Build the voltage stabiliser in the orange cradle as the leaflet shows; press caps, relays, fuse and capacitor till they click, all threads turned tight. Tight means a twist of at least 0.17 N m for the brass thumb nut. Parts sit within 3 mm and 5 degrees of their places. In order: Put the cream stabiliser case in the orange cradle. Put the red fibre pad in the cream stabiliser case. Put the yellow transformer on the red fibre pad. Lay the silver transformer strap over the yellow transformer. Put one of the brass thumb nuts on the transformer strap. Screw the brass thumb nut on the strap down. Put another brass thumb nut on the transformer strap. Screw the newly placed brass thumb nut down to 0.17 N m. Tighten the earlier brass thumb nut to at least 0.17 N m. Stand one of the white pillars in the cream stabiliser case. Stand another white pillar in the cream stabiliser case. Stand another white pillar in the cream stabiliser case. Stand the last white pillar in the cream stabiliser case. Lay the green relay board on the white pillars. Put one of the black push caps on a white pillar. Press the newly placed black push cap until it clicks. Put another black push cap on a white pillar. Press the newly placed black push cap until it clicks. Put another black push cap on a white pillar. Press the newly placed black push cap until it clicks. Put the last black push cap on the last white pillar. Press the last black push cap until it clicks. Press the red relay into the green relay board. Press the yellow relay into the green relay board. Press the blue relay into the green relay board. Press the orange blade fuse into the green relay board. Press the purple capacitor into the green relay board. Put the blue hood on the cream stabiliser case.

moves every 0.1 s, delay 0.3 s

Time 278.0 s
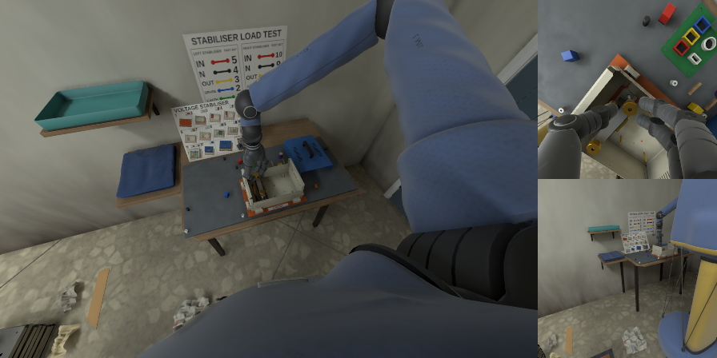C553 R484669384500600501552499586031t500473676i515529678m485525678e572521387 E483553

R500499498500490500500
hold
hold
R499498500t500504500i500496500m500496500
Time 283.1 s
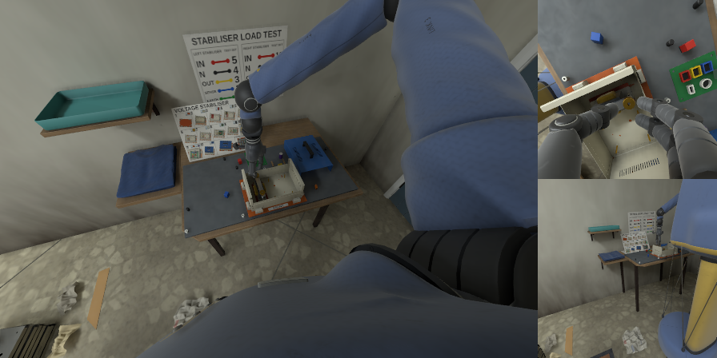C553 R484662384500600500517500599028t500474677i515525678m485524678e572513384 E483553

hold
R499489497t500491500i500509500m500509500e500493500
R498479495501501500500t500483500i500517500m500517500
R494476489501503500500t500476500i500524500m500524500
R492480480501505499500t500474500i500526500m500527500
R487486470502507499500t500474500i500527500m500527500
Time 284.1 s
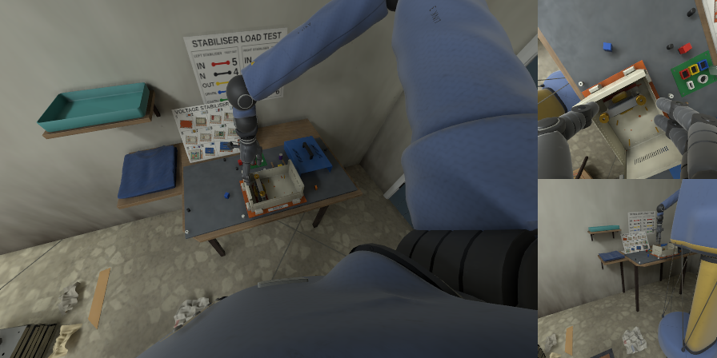C553 R479654374500600503526497597100t500438677i515561678m485561678e569508383 E483553

R477499447503513498500
R478499449503512499500
R479501451502512498500e446503495
R482506458501510498500e450507494
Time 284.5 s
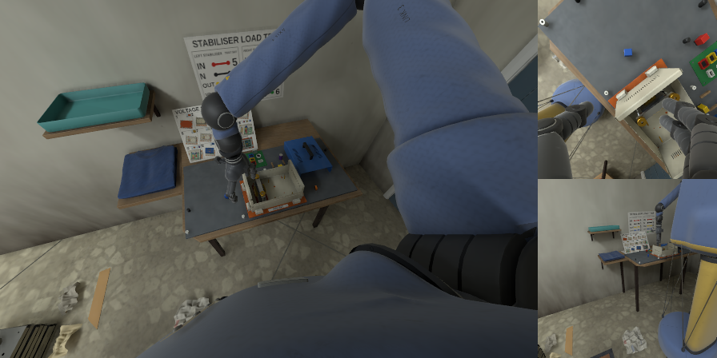C553 R470654354503600507544493590111t500433677i515566678m485566678e550508384 E483553

R485513466501508499500e457513495
R490523477501506500500
R493532485501504500500
R497542492
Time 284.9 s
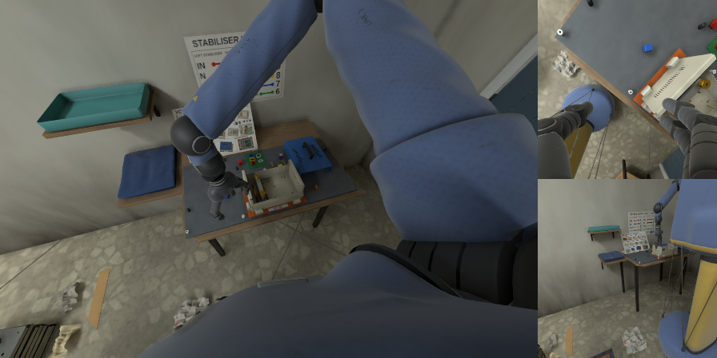C553 R462656335507599509557489581111t500433677i515567678m485566678e527509382 E483553

R499548496
R499547499
R499539499e493534503
R500529498e494524501
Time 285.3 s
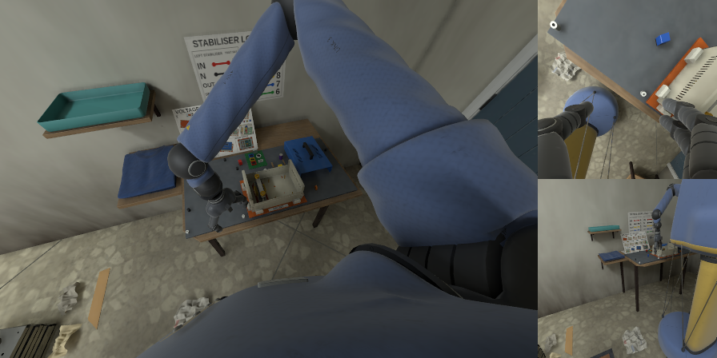C553 R460671330508599510561488578111t500433677i515567678m485566678e514521383 E483553

R499519498
R500508499
hold
hold
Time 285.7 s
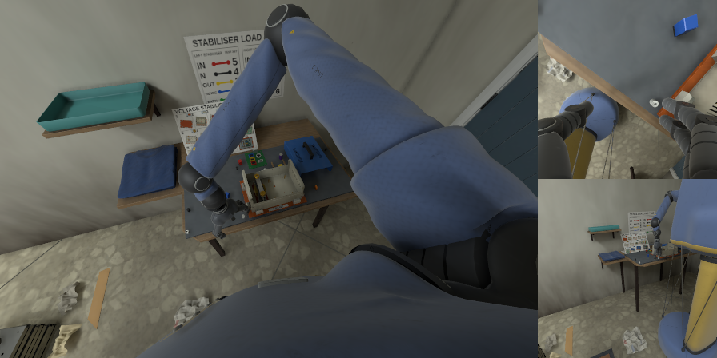C553 R460687330508599510561488578111t500433677i515567678m485566678e510536384 E483553

R499499499
Rt500512500
Rt500520501
Rt500521501
Rt500524497
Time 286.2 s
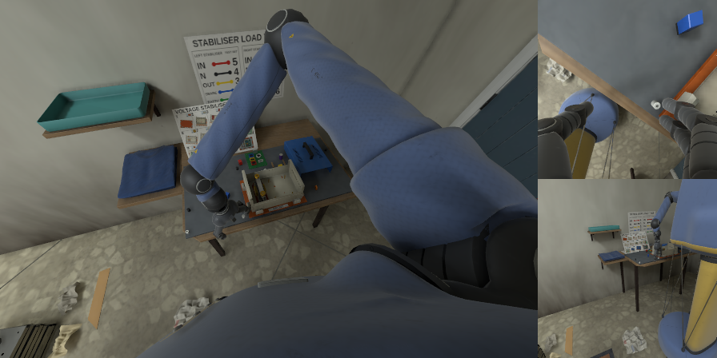C553 R460688330507599510561488578111t500433677i515567678m485566678e510538384 E483553

Rt500524495
Rt500524493
Rt500523491
Rt500519492
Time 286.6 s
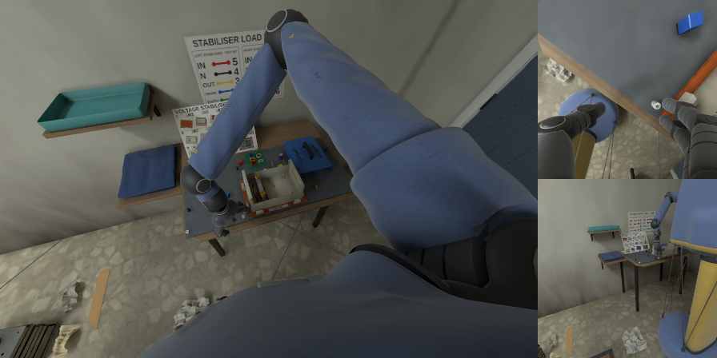C553 R460689330507599510561488578087t500457677i515567678m485566678e510538384 E483553

Rt500516494
Rt500513496
Rt500512497
Rt500512496
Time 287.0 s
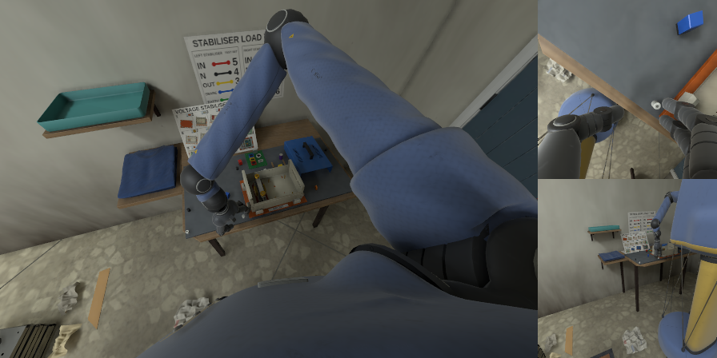C553 R460689330507599510561488578057t500486667i515567678m485566678e510538384 E483553

Rt500512496
Rt500512495
Rt500512494
Rt500510494
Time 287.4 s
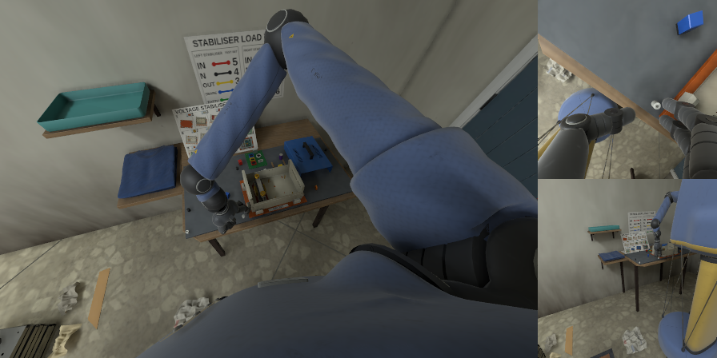C553 R460689330507599510561488578041t500502662i515567678m485566678e510538384 E483553

hold
Rt500503497
Rt500502498
Rt500501498
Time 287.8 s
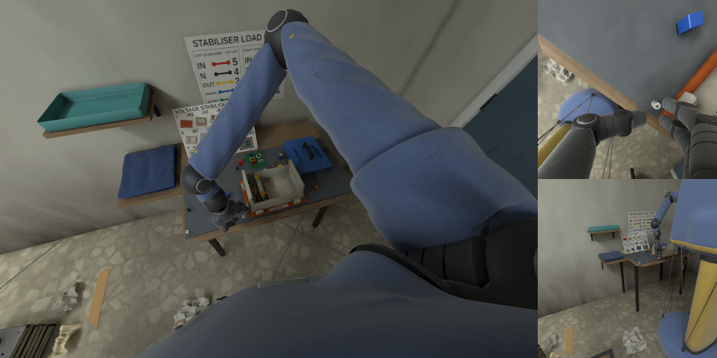C553 R460689330507599510561488578027t500517656i515567678m485566678e510538384 E483553

hold
R498503497t500499498
R496507495t500498499
R495509496t500498499
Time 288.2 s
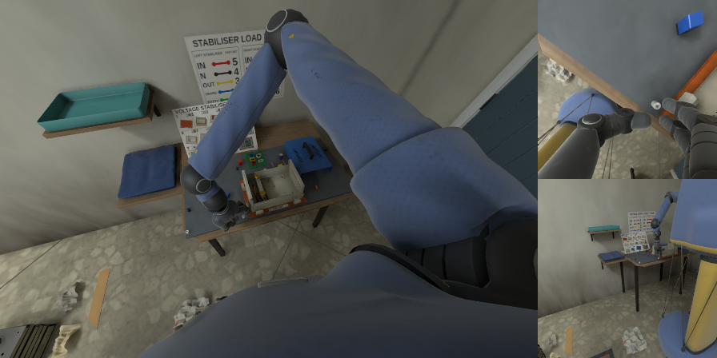C553 R460689330507599510561488578023t500521652i515567678m485566678e510538384 E483553

R497508497t500499498
R499508498t500501497
R500507498t500501496
R499507499t500502496
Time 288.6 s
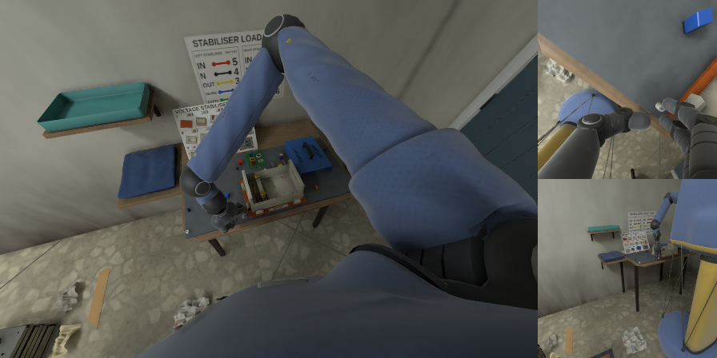C553 R459691329507599510561488578024t500519650i515567678m485566678e508540384 E483553

R499507499t500502496
R500505499i500499500
hold
R500502499
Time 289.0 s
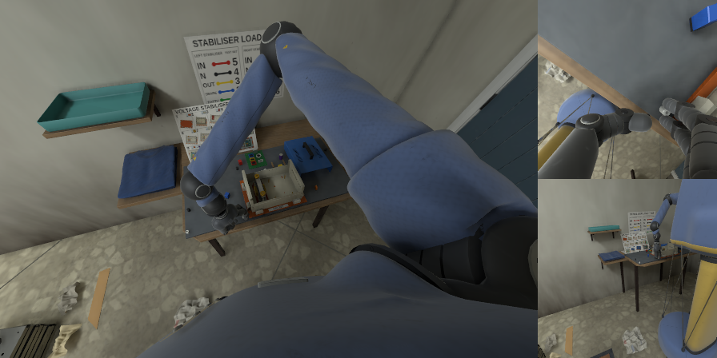C553 R458694329508599510561487578024t500520646i515567678m485567678e507543384 E483553

Rt500500499i500498500
R500501499
R500497499
R500493499
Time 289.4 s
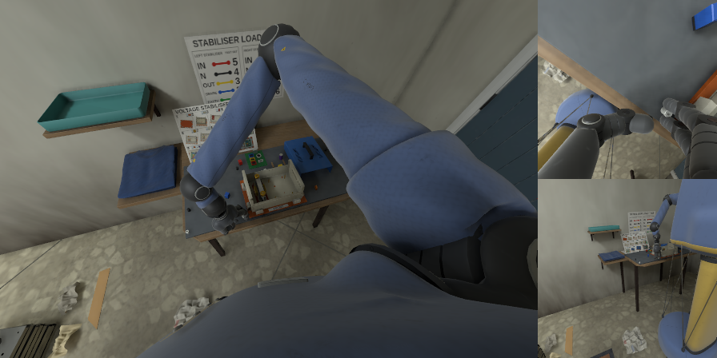C553 R459695329508599511561486578023t500522643i515568678m485567678e506544383 E483553

Rt500500497
R500496499
Rt500500499i500501500
hold
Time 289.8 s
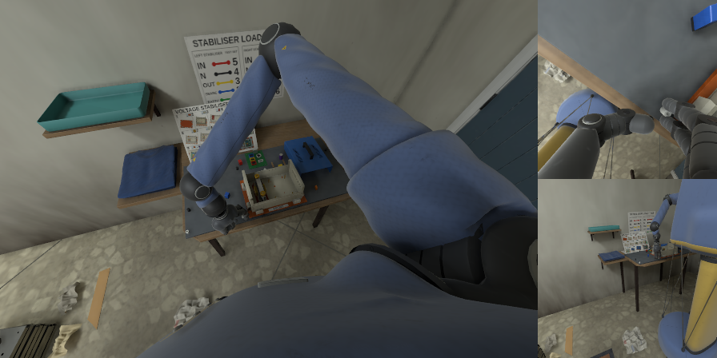C553 R459694329508599510561487578022t500522642i515566678m485567678e507543383 E483553

R499498499
R499490499t500500501
R500479499
R500464499
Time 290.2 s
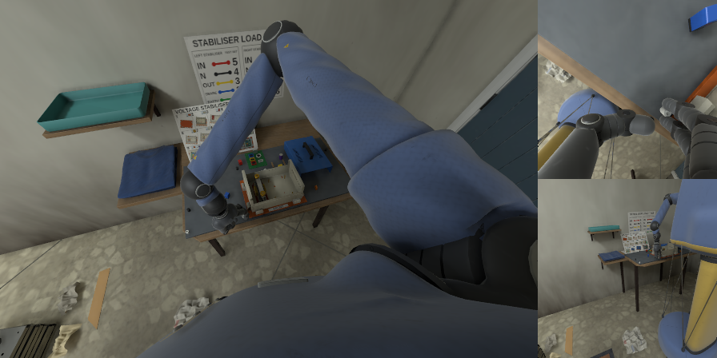C553 R459693329507599510561488578022t500522640i515566678m485567678e508543384 E483553

R499452499e510459498
R499446498e511453496
R500446499e514455495
R500450500e516459495
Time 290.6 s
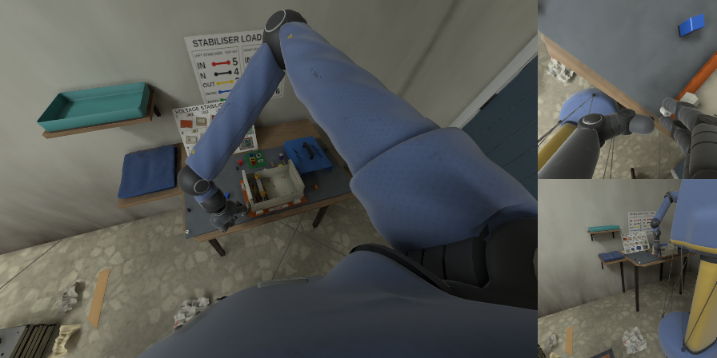C553 R459685329507599510561488578022t500522641i515567678m485567678e510536384 E483553

R500456500
R503466503
R507476508
R516487517500499499500
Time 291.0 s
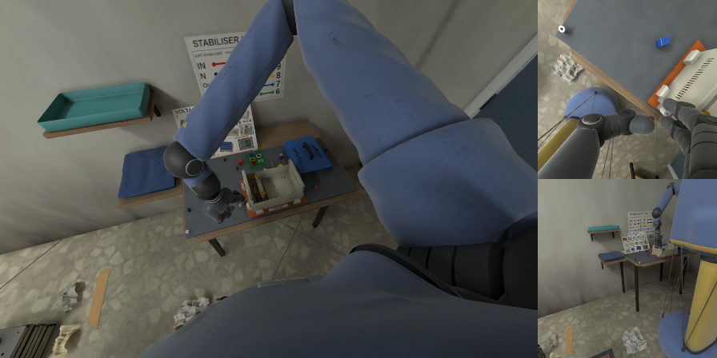C553 R459663329507599510561488578022t500522641i515567678m485567678e514516382 E483553

R524493525
R531497531500498499500e546495506
R535499536501498498500
R536499538
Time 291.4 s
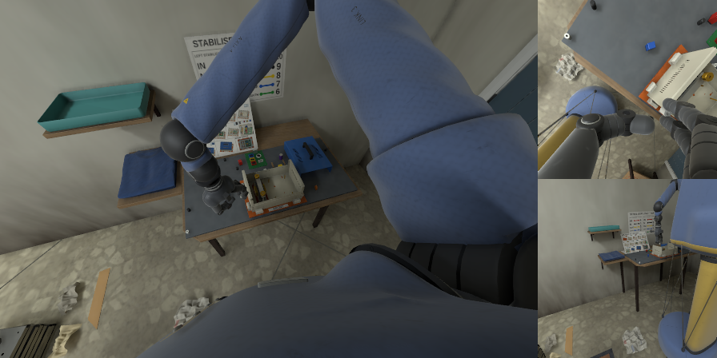C553 R463652333507599510561488579022t500522641i515567678m485567678e524507381 E483553

R536499538501499499500
R537498538501498499500e556499500
R537499537502498499500e554499498
R536501537502498499500e552501497
